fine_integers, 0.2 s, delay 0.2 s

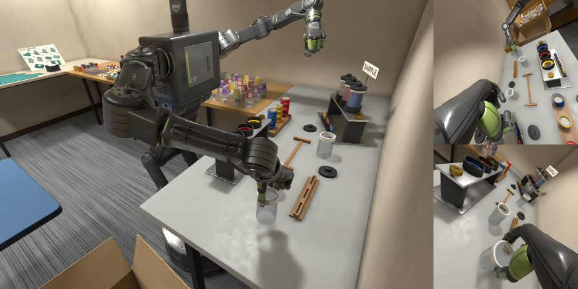R 516 -243 117, 0 -1 -100, 2 100 -1, 52, tips 15 10 124, 24 77 125, 7 77 125, -10 42 56, -22 42 51. L 401 373 366, 1 -1 -100, -46 89 -1, 9, tips 17 -30 106, 18 -64 108, 6 -43 74, -10 -40 66, -21 -39 60. Base. Camera 683 -685 573, -52 67 -53, 81 58 -6
51600,-24288,11700,356,31400,-168,5160,1504,1039,12450,2395,7700,12526,651,7697,12517,-997,4211,5636,-2181,4196,5122,40127,37270,36562,-7478,30474,-142,889,1736,-2990,10636,1773,-6449,10767,604,-4309,7435,-973,-4042,6582,-2103,-3881,5970,0,0,0

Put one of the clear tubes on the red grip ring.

51020,-23623,21384,99,31477,-162,3656,1686,3403,12140,2284,6514,12335,635,6555,12224,-1038,4175,5681,-2150,4211,5092,40071,37263,36583,-7477,30470,-149,899,1743,-2943,10647,1785,-6521,10724,571,-4323,7380,-976,-4045,6543,-2079,-3874,5975,5,6,0
